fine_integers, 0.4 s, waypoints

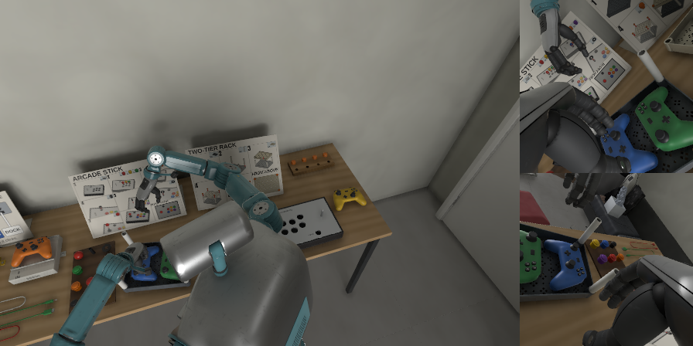R 585 -184 187, 0 0 -100, 20 98 0, 43, tips 14 18 124, 21 75 125, 4 75 125. L 444 27 187, 1 0 -100, -59 81 0, 42, tips 15 -18 125, 21 -75 126, 4 -76 126. Base. Camera -172 241 1207, 33 -57 -75, -89 -46 -3
58527,-18366,18735,3151,31238,-19,4250,1444,1785,12379,2081,7535,12494,378,7536,12488,44444,2700,18667,-9749,29785,23,4231,1525,-1807,12470,2109,-7516,12556,424,-7559,12559,0,0,0

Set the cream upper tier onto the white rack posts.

56196,-25722,18853,-2813,31351,-34,4221,1461,1767,12378,2079,7555,12497,379,7542,12484,39515,-1232,18772,-6854,30595,-36,4187,1538,-1817,12472,2106,-7547,12553,444,-7482,12551,9,0,0
